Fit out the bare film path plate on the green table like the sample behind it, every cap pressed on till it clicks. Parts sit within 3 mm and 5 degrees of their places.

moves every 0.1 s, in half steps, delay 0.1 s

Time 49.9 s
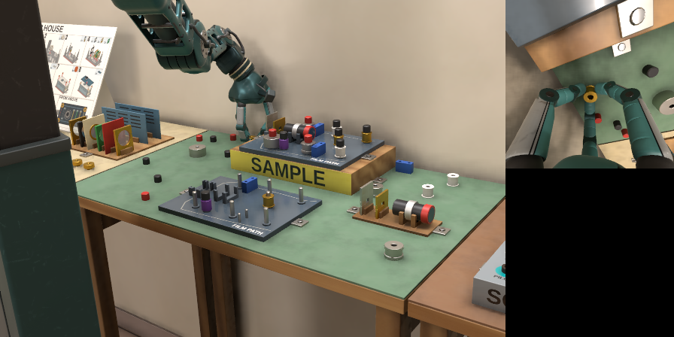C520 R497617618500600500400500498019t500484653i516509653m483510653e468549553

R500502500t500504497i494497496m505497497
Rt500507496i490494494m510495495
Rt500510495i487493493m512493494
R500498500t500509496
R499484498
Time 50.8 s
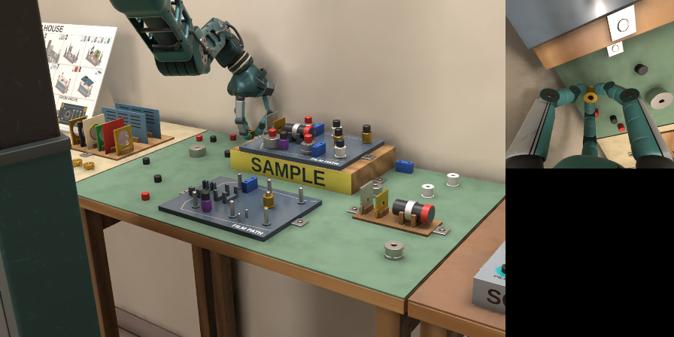C520 R497612616500600500400500497017t500485652i514508652m484509652e467553550

R478454405
R480464392
R485472385
R495478382
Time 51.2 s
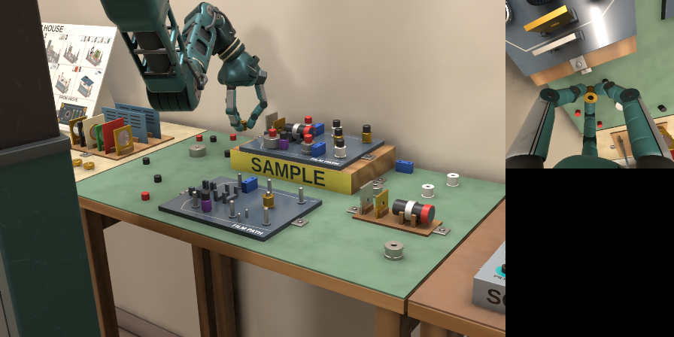C520 R492602597500600501400500497017t500486652i514508652m484509652e464567535

R502484383
R510488383
R517492384
R527496385
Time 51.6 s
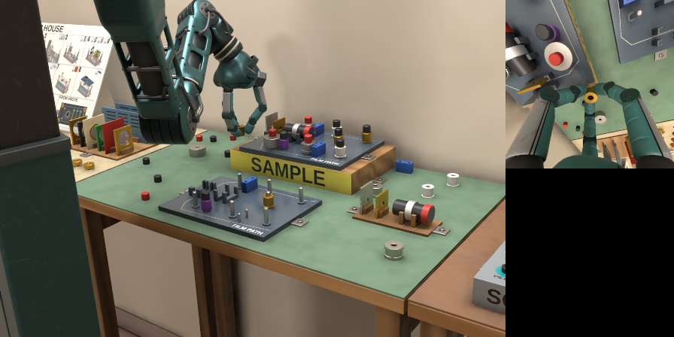C520 R493598573500600501400500497017t500486652i514508652m484509652e463576518

R535498388
R543502390
R549506394
R555508400
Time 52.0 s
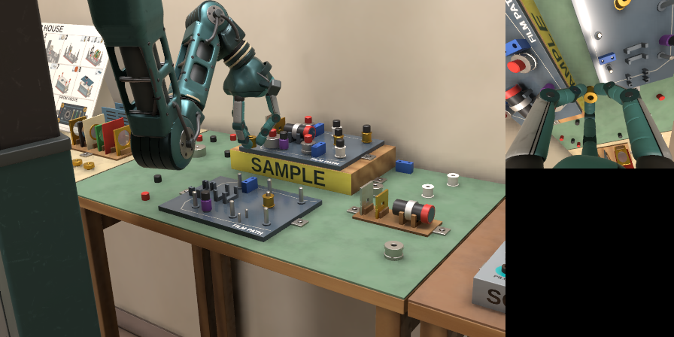C520 R499597550499600501400499497017t500486652i514508652m484509652e462581502

R559510404
R559514416
R556518427
R546522446
